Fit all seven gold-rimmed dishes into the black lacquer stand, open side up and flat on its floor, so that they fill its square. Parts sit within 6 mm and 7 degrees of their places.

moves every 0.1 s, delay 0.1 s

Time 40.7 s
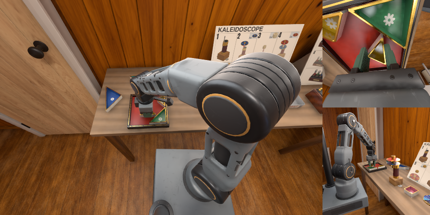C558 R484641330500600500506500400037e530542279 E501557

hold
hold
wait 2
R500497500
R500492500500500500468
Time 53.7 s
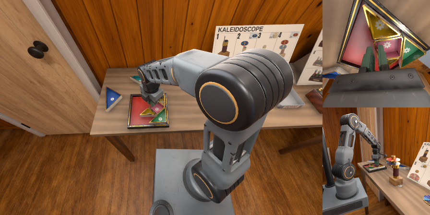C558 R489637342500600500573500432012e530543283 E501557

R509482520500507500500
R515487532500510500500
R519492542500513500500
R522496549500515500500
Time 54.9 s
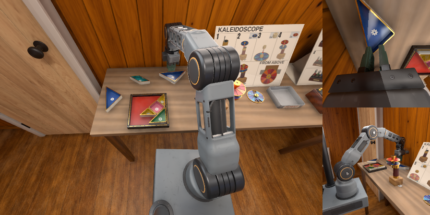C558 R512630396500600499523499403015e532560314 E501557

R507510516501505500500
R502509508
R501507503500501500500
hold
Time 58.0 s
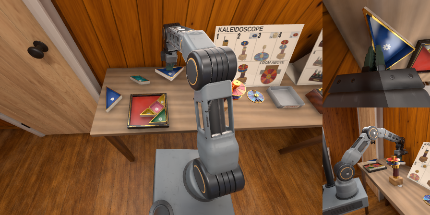C558 R508630393500600500513500401003e531561315 E501557

R464496455500503500500
R464497453499503500500
R465498454499503500500
R467500458
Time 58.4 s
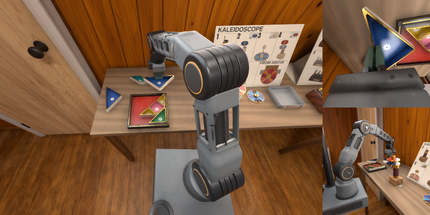C558 R493629373500600500509500400003e527551302 E501557

R471502463500502500500
R478505473
R486508482499501500500
R493508491
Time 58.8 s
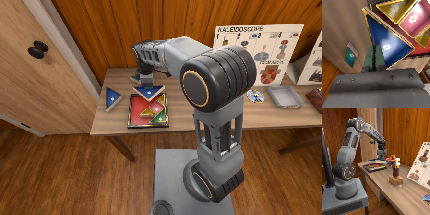C558 R482630359500600501506501400003e525547293 E501557

R497505496
R500502499
R500501500
hold
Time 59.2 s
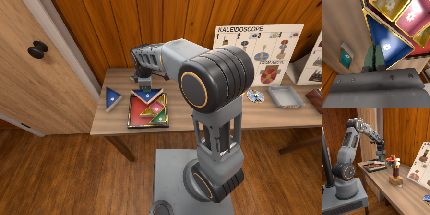C558 R481632357500600500506500400003e524548293 E501557

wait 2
R501502500
R501504500
R501505499
R500505499
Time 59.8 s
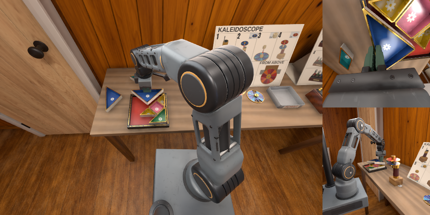C558 R481633357500600500506500400003e524548293 E501557

R500505500
R500505500
R501505499
R501505499
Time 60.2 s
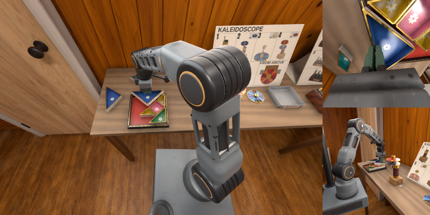C558 R481636357500600500506500400003e524548294 E501557

R501505499
R501505500
R500505500
R500506500
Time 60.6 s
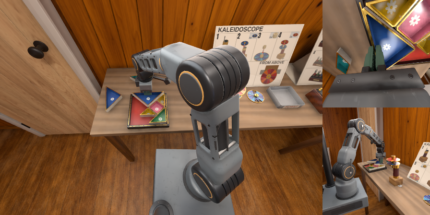C558 R482638357500600500506500400003e523548294 E501557

R500506500
R500505500
R500503500
R500501500
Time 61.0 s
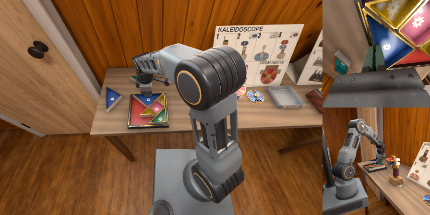C558 R482641357500600500506500400003e523549295 E501557

hold
hold
R500500500500500500510
R500500500500500500508
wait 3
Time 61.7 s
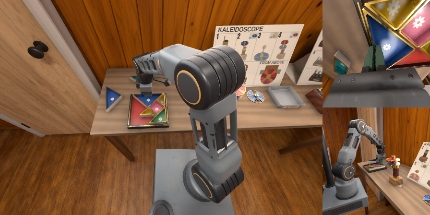C558 R482641357500600500506500400006e523549295 E501557

hold
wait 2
R500497500
R500493500500500500503
R500487501
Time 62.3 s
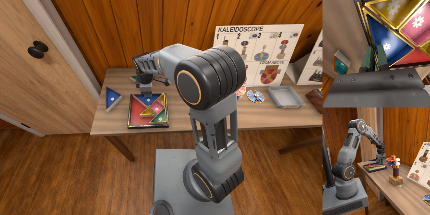C558 R481640357500600500506500400011e523549295 E501557

R498483503500502500500
R495481508500506500500
R490481515500510500500
R484486524500516500500
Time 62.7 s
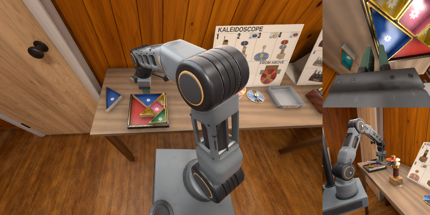C558 R480633359500600500500500400014e523548294 E501557

R479492532500521500500
R475496537500524500500
R474499538501525500500
R477503534501523500500
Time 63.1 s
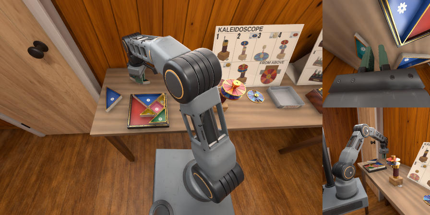C558 R470629373500600499469500405014e517556303 E501557

R481506529501519500500
R487508520501513501500
R492510512500507501500
R496508505500503500500
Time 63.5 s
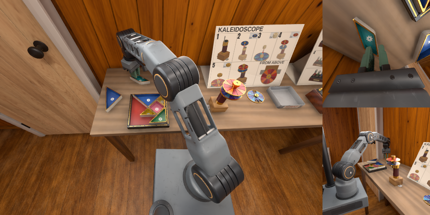C558 R463632383500600500446500416014e510568314 E501557

R498506502
hold
hold
hold
R501505499500501500500
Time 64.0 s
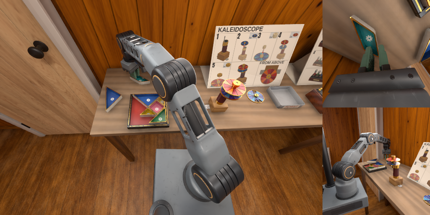C558 R462634384500600500445500416014e509571315 E501557

R502510498500502500500
R502512498
R502511498500501501500
R501512499
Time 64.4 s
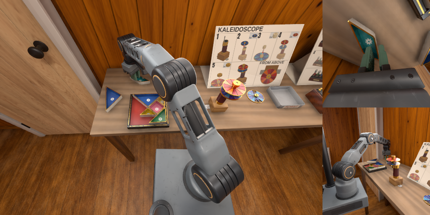C558 R462638384500600500444500417014e509571315 E501557

R500512500500501500500
R500510500
R500507500
hold
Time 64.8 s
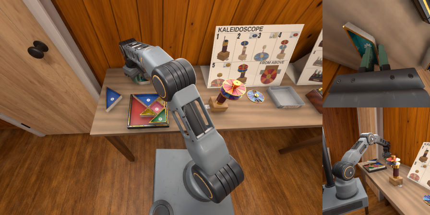C558 R463643383500600500443500418014e509571315 E501557

hold
R500500500500500500485
hold
hold
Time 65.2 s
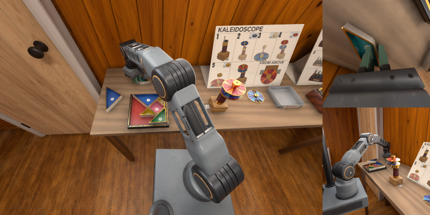C558 R462644383500600500443500418014e509572316 E501557

hold
hold
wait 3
R500496500
R500491500
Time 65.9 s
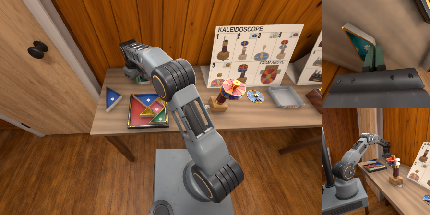C558 R462644383500600500443500418003e509572316 E501557

R501483499500499500500
R501477496
R502475489500497500500
R503477480500494500500
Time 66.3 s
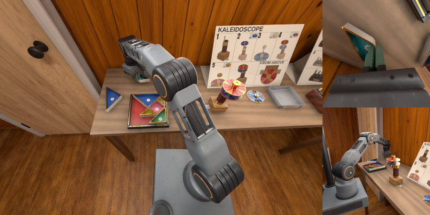C558 R463637383500600500443500418003e510569314 E501557

R506483467500491500500
R508489455500488500500
R509494446500485500500
R510497442500484500500
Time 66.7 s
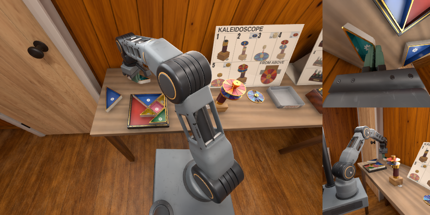C558 R465630369500600500454500411003e514557304 E501557

R511498440499484499500
R511498440499484499500
R510499440499483500500
R510499441499483500500
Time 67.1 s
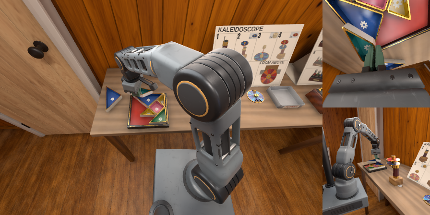C558 R470629344500600500477500403003e523545286 E501557

R509501445500485500500
R508503452500487500500
R506506465499490500500
R504508478499494500500
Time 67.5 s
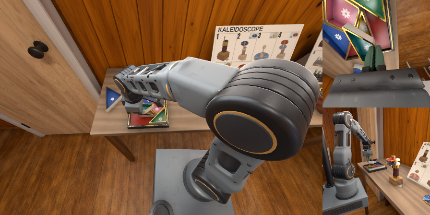C558 R475629321500600501499501400003e533540272 E501557

R502508488499497499500
R500505495
R499502499500499500500
R500501500
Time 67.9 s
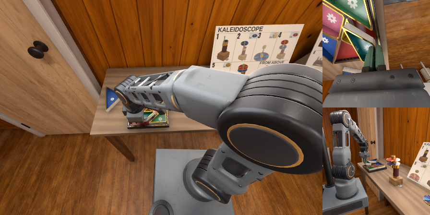C558 R476632314500600500505500400003e535540270 E501557

hold
hold
hold
R501501500
R502504500
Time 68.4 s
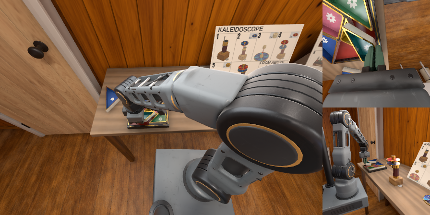C558 R476633314500600500506500400003e535540270 E501557

R502505500
R501505500
R500506501
R500506501
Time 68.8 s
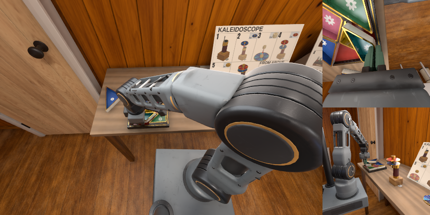C558 R477635314500600500506500400003e534540270 E501557

R501505501
R502504501
R502505500
R501506500
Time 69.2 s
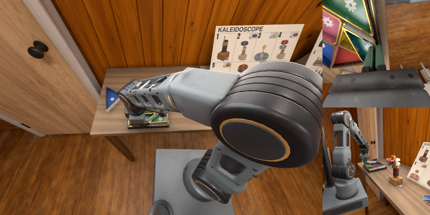C558 R477637315500600500506500400003e533540271 E501557

R500506500
R500505500
R500505500
R500505500
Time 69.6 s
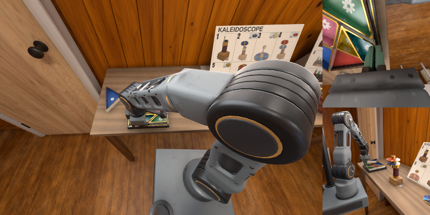C558 R478640315500600500506500400003e532540272 E501557

R500503500
R500501500
R500500500
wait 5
R500500500500500500510
R500500500500500500509
hold
hold
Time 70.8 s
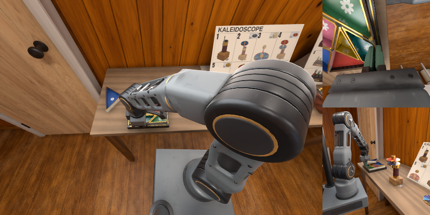C558 R478641315500600500506500400003e531540273 E501557

hold
hold
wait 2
R500496500
R500491500500501500503
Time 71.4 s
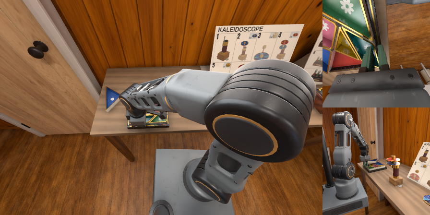C558 R478641315500600500506500400012e531540273 E501557

R498485501500502500500
R496481503500503500500
R489480508500508500500
R481482515500515500500
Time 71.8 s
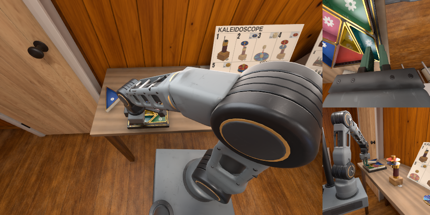C558 R477635315500600500503500400015e533540271 E501557

R472488522500522500500
R465494527500528500500
R460498530500531500500
R458499531500533500500
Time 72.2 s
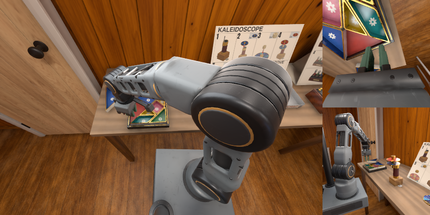C558 R465630324500600500472500404015e526542277 E501557

R457499531501533500500
R457499532501533501500
R457500532501533501500
R459501532501533501500
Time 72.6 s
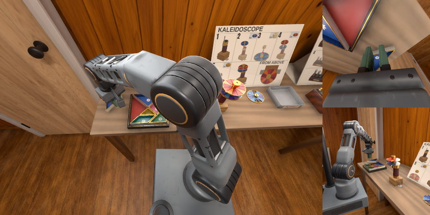C558 R446629337500600500430500428015e510551288 E501557

R462503528500530500500
R468505524500525500500
R477508518501518501500
R486510511501511501500
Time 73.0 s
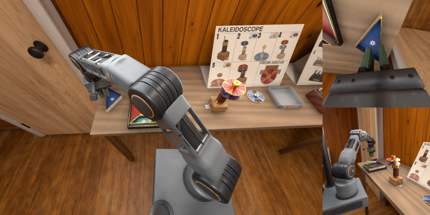C558 R430630348501600499406501465015e497566299 E501557

R494509505500505501500
R498507502500502500500
R500504501
hold
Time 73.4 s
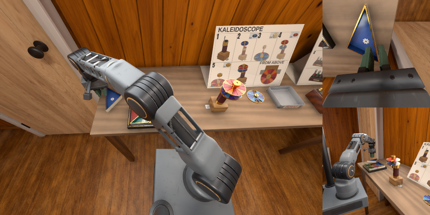C558 R426634351500600500403500475015e493572301 E501557

R500500500
hold
R500500500
R502504499
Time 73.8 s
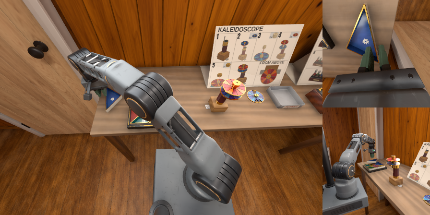C558 R426635351500600500403500475015e493572301 E501557

R503509498500501500500
R503511498
R503512499500501500500
R502512499
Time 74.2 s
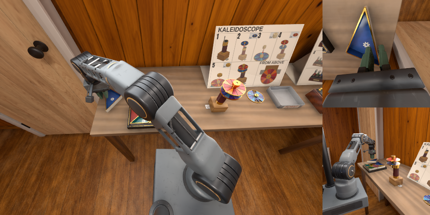C558 R427638350500600500403500476015e494571301 E501557

R501512500
R500510500
R500507500
hold
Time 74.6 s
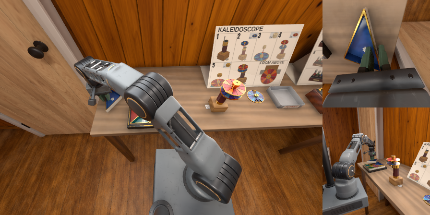C558 R427643350500600500403500477015e493572301 E501557

hold
R500499500500500500485
hold
hold
hold
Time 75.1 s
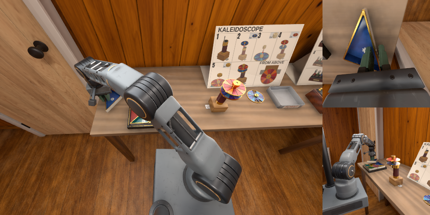C558 R427643350500600500403500477014e493572301 E501557

hold
hold
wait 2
R500497500
R500492500
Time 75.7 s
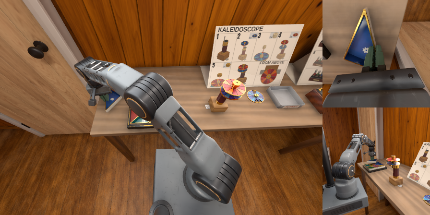C558 R427643350500600500403500477003e493572301 E501557

R501484500
R503479499500501500500
R509476496
R515476493500502500500
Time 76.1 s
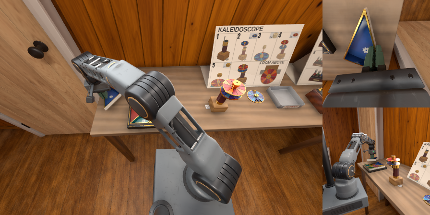C558 R428636350500600500403500478003e494570301 E501557

R526481487500504500500
R536487483500505500500
R544491479500506500500
R548495478500506500500
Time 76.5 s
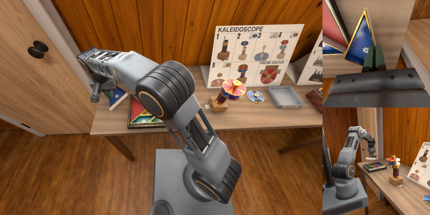C558 R441629345500600500401500483003e503558295 E501557

R546499479500506499500
R540502481500506499500
R528506486499504499500
R518507492499502500500
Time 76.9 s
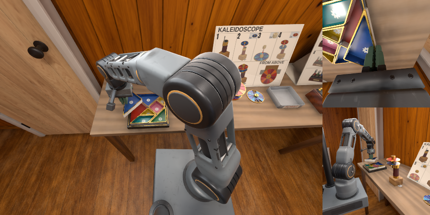C558 R459629336500600500400500492003e518547286 E501557

R509507496500501500500
R504505498
hold
hold
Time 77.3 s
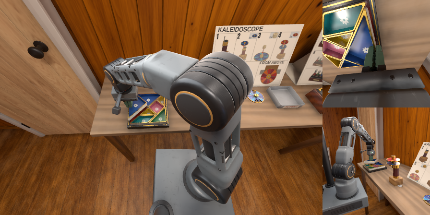C558 R463632335500600500400500493003e521545284 E501557

hold
R500500500
R500502500
R500504499
R499505499
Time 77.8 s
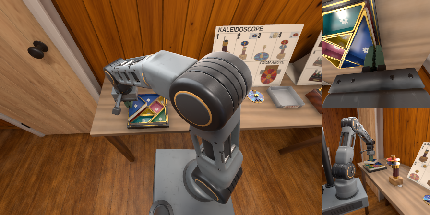C558 R463633335500600500400500493003e520546284 E501557

R499505499
R500505499
R501505500
R501505500
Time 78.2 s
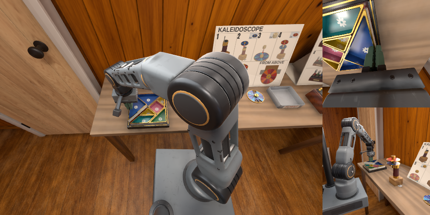C558 R462635334500600500400500493003e520546285 E501557

R502505500
R502505500
R501505500
R500506500
